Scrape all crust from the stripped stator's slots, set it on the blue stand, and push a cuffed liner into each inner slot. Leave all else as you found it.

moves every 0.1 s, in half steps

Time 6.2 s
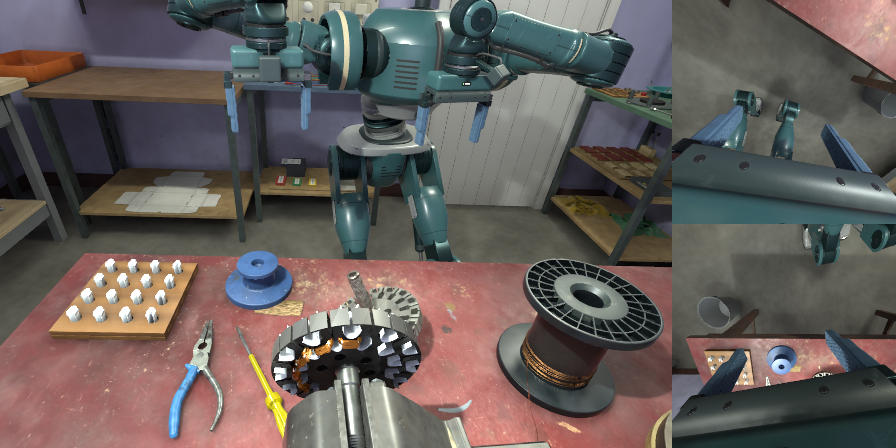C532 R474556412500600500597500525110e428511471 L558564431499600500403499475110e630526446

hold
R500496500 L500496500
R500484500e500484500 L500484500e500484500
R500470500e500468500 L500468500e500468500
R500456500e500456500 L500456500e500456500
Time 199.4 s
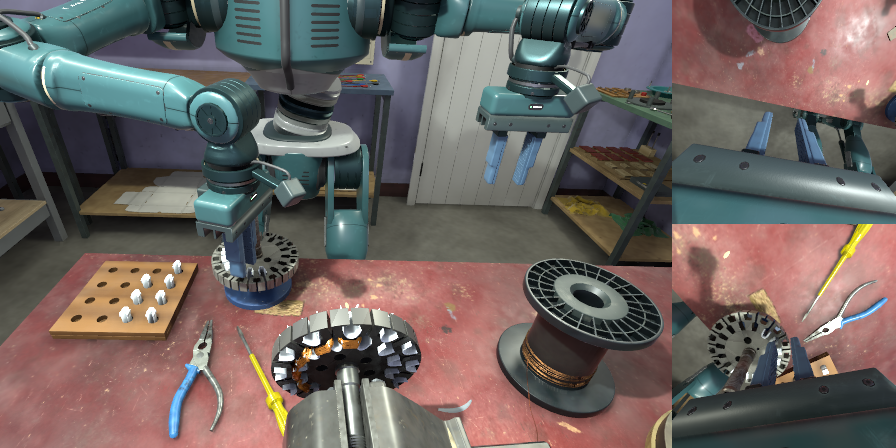C532 R470587354500600500464500407020e399524376 L565559377500600500400500500033e614509433

R452500500500612500500
R450500501500612500500
R452500503500612500500e458504520
R453504501500612500500
R453508501500614500500
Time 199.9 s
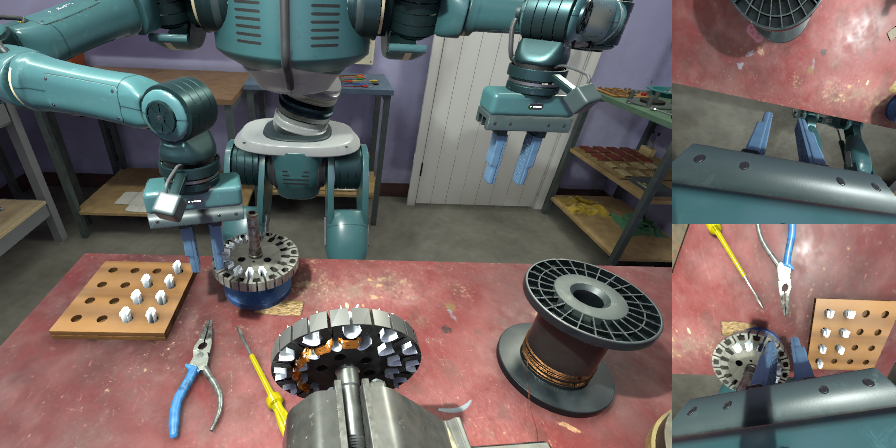C532 R458587354500600500402500483020e388526381 L565559377500600500400500500033e614509433

R455512503500612500500
R456516501500610500500
R459522501500612500500
R459526501500614500500
R460526500500612500500
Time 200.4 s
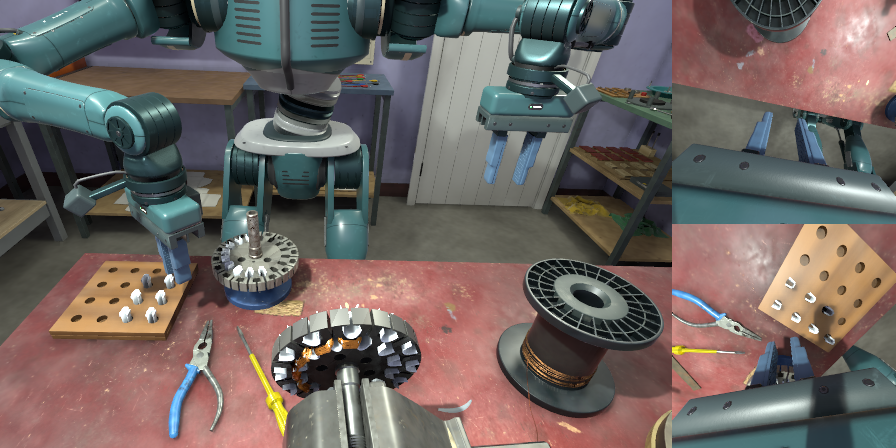C532 R447592355500600499434500575020e380532388 L565559377500600500400500500033e614509433

R462526501500608500500
R465524501500600500500e479514524
R473518501500576500500e482508518
R482512499500550500500e489504511
R492506500500526500500
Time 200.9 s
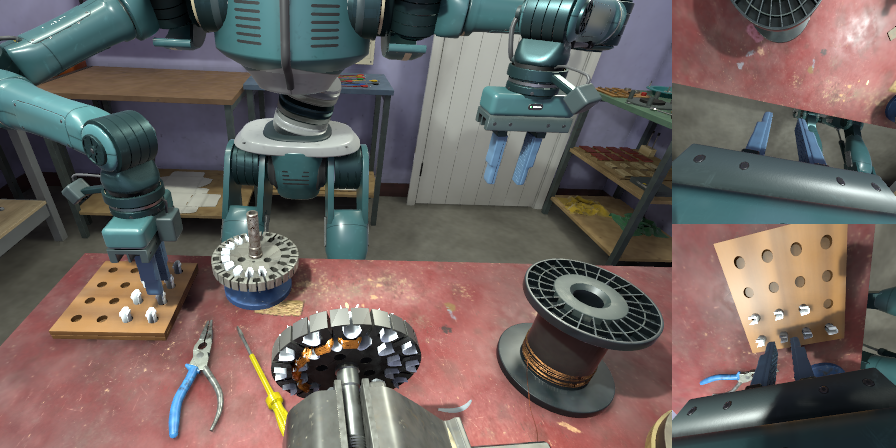C532 R439597355500600500497500600020e375535393 L565559377500600500400500500033e614509433

hold
hold
hold
R500514500
R500526500
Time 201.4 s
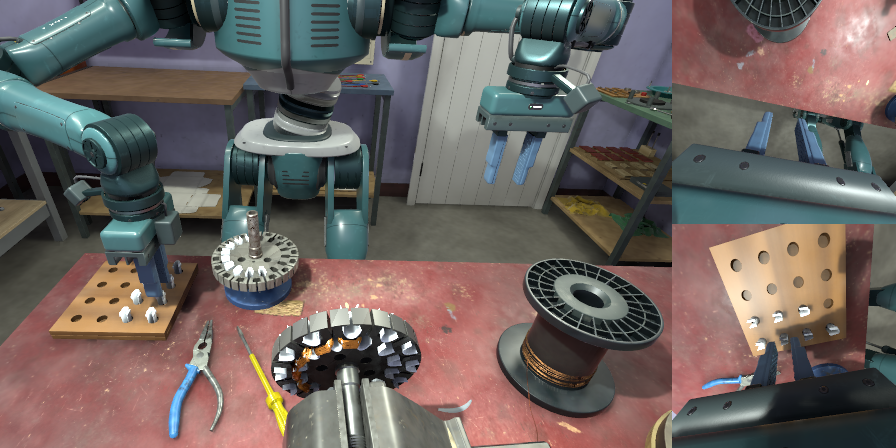C532 R439599355500600500498500600020e375535394 L565559377500600500400500500033e614509433

R500526500
R500514497
R501506499
R500502500
hold
R500500500500498500492
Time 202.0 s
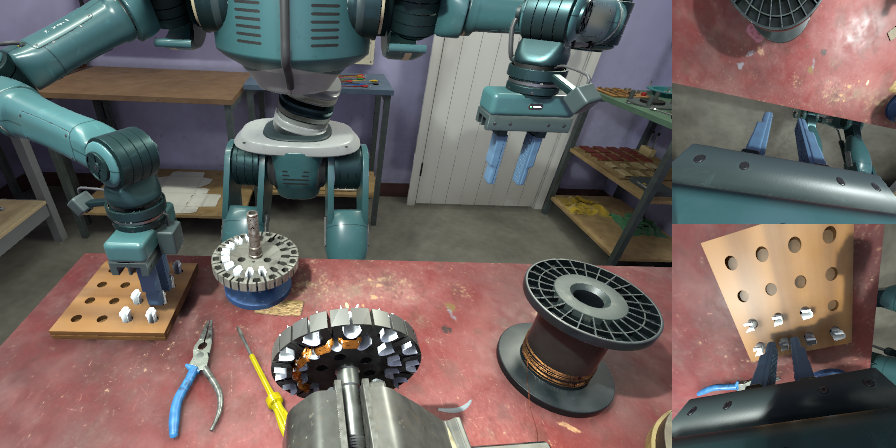C532 R439602355500600500498500600020e376537394 L565559377500600500400500500033e614509433

hold
R500500500
R500500500500502500495
hold
hold
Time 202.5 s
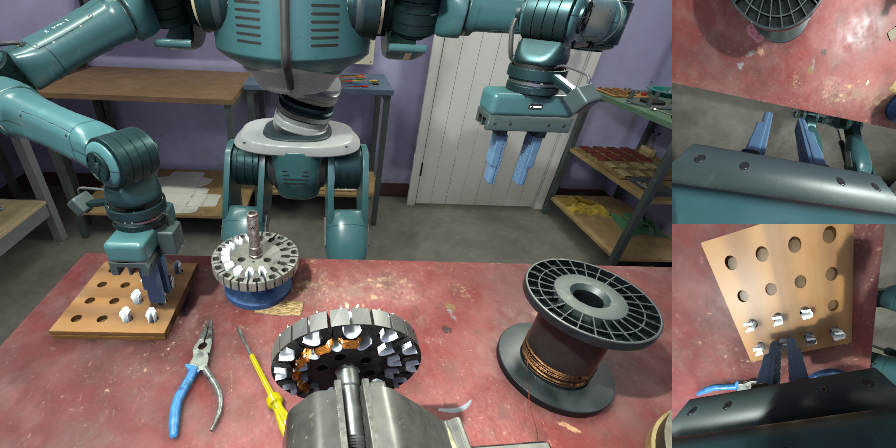C532 R439602355500600500498500600011e376537394 L565559377500600500400500500033e614509433

hold
hold
R501476501500496500500
R503454506500486500500
R511448514501452501500
R521456527504418504500
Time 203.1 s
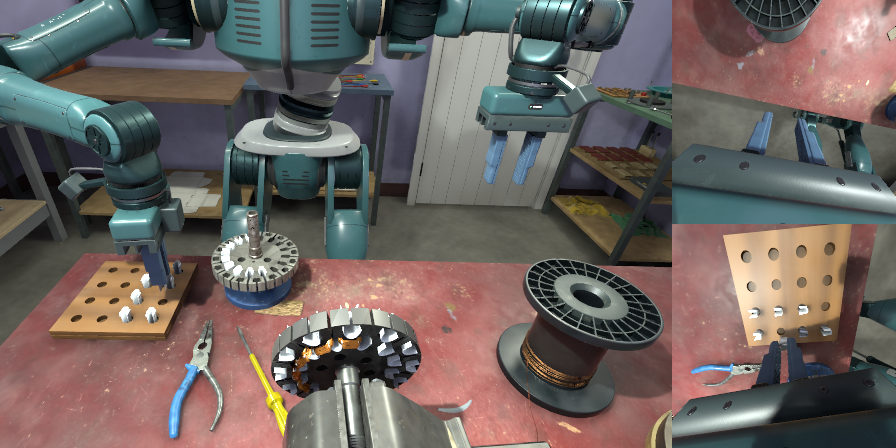C532 R441593357499600500475500597011e375534393 L565559377500600500400500500033e614509433

R525462534503398506500
R527464535501394507500
R528466534501392507500e516472476
R530468533499392507500e517472477
R532476535499390507500e518478479
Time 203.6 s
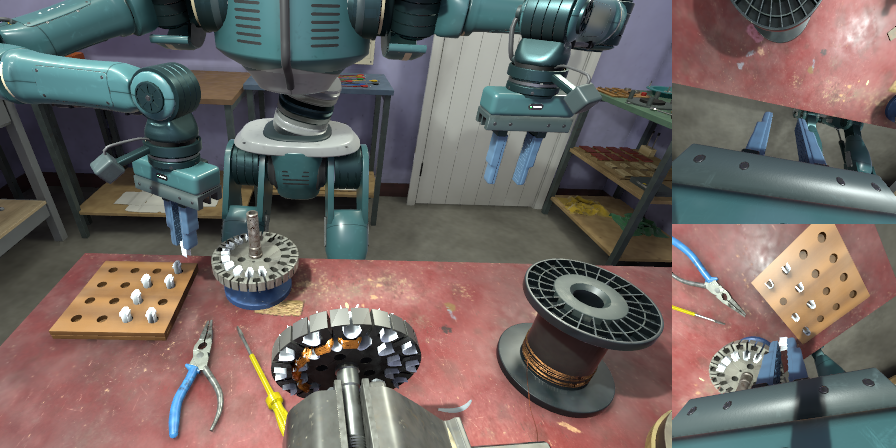C532 R449584366494600496406495533011e379528388 L565559377500600500400500500033e614509433

R532484538497392506500e517484483
R535492541499394504500e517486483
R538496541497392503500
R539500540496392501500
R542500540494392500500
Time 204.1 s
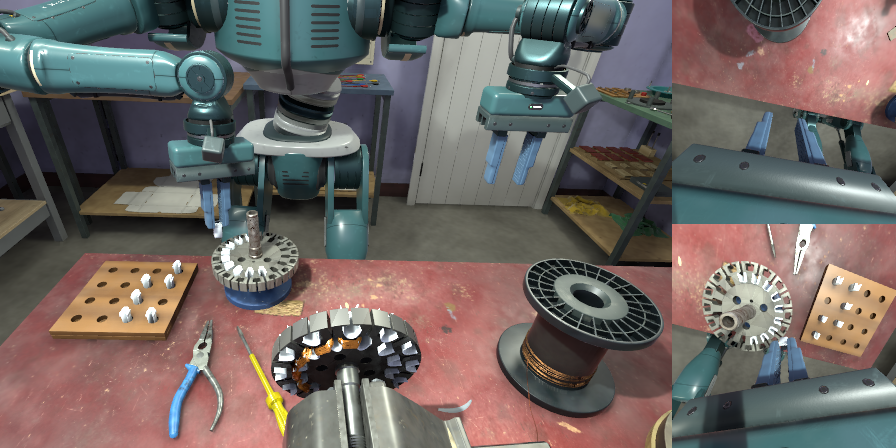C532 R458583377498599488420492440011e383524383 L565559377500600500400500500033e614509433

R547500533494390500500
R551500526494392500500e527484482
R551504517496400499500e525484483
R548506509497412497500e523488486
R531510503499446499500
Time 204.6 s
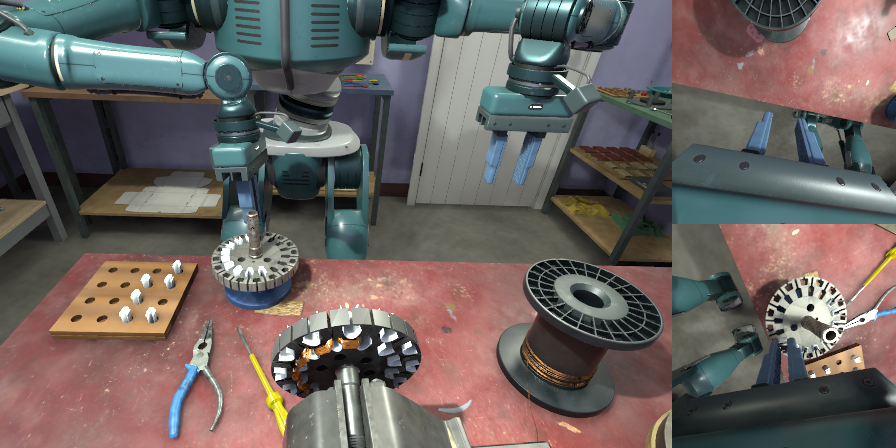C532 R471584381511599488496488401011e390521379 L565559377500600500400500500033e614509433

R513512501499478499500
R501510501
hold
R500500500500500500500
hold
R500502500
R501508499
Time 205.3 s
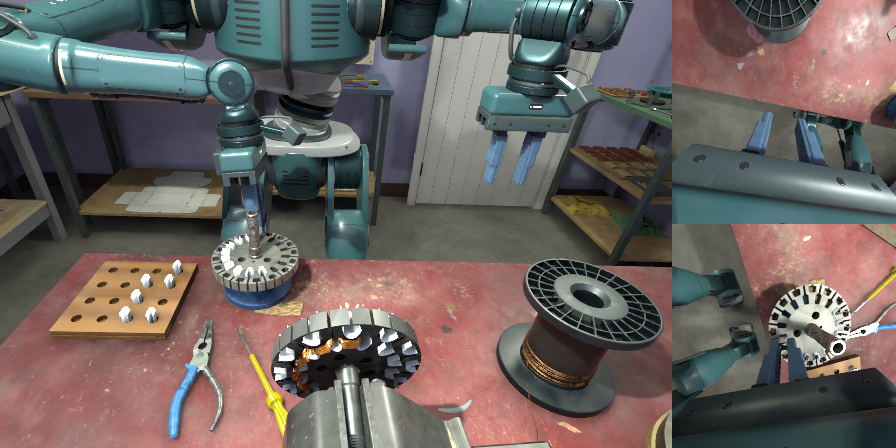C532 R472585382512599488500488401011e391522379 L565559377500600500400500500033e614509433

R503514500500500497500
R500512500
R496506501500500500500
R497502503501500504500
R500504503504500510500
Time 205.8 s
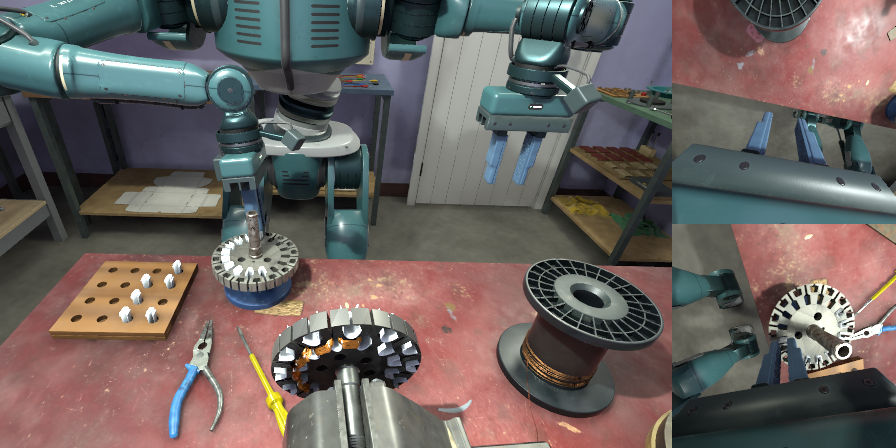C532 R472587382513598488500488401011e391523379 L565559377500600500400500500033e614509433

R503506500513500516500
R503506497520500517500
R503504497514500511500
hold
R500500500500500500500
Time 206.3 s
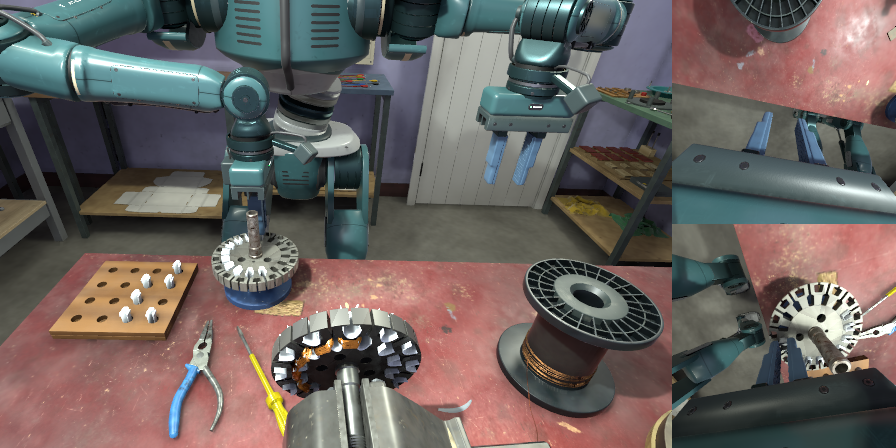C532 R472588382502600498501498400011e397523376 L565559377500600500400500500033e614509433

hold
R500502500
R501508499503500503500
R501514499504500504500
R501516499
R500516500
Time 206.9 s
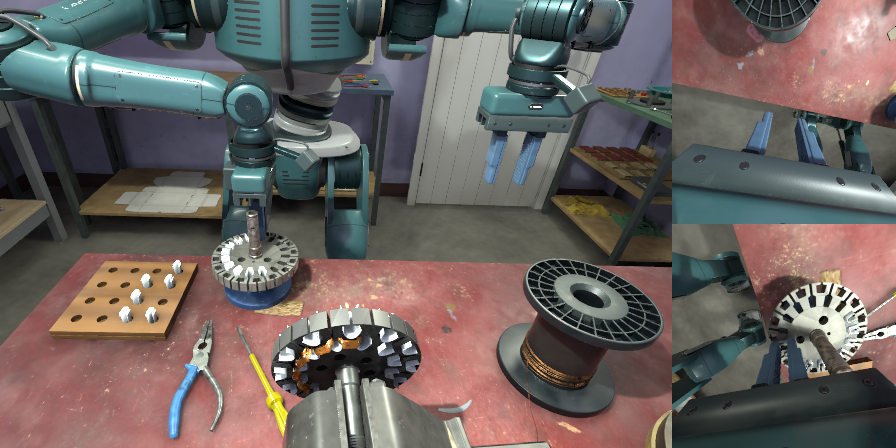C532 R473591381500600500501500400011e398524376 L565559377500600500400500500033e614509433

R500510500
R500504500500500500510
R500502500500500500509
hold
hold
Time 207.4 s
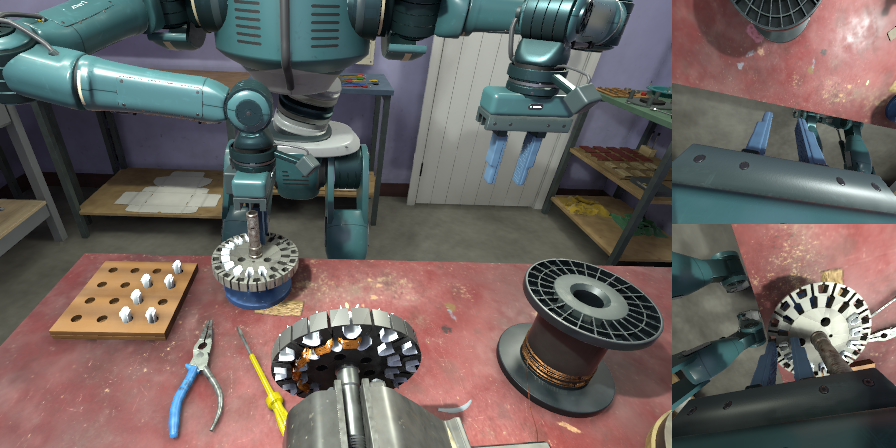C532 R473592381501600500501500400020e398525376 L565559377500600500400500500033e614509433

hold
hold
R489476497500518500500
R476458496500542500500
R456466493500572500500
R445490490500596500500
